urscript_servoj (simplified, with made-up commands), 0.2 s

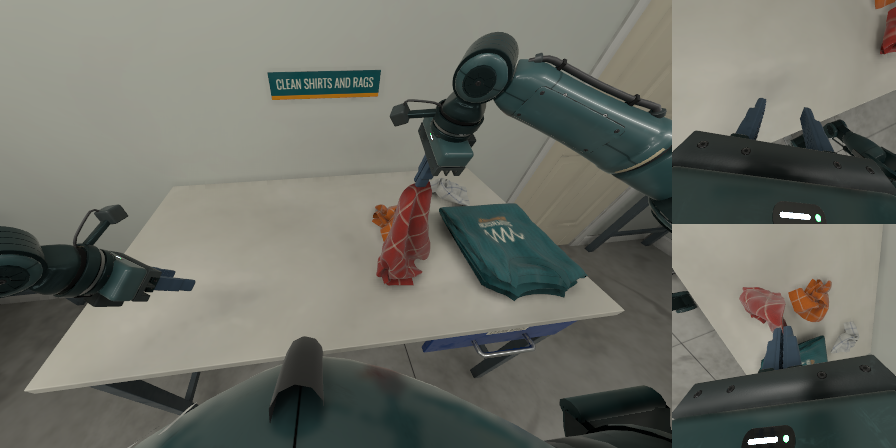R joints 90 52 -70 108 82 -98 -32, 489 -233 1132, 31 1 -95, 95 -7 31, 2. L joints 57 87 -64 134 79 -54 18, 387 265 1010, 41 -33 -85, -52 -85 8, 49. Torso joints 447. Base. Head -7 43. Camera 112 -10 1380, 73 -9 -68, -12 -99 0
right: servoj([1.5758, 0.9091, -1.2217, 1.8914, 1.4250, -1.7162, -0.5645])
right: rq_move(251)
left: servoj([0.9867, 1.5240, -1.1170, 2.3392, 1.3781, -0.9445, 0.3163])
left: rq_move(141)
set_torso([0.447])
set_base([0.000, 0.000, 0.0000])
set_head([-0.1188, 0.7496])

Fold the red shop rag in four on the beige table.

right: servoj([1.6370, 0.8566, -1.1938, 1.8722, 1.4183, -1.7562, -0.5504])
right: rq_move(255)
set_base([0.000, 0.000, -0.0001])
set_head([-0.1204, 0.7502])
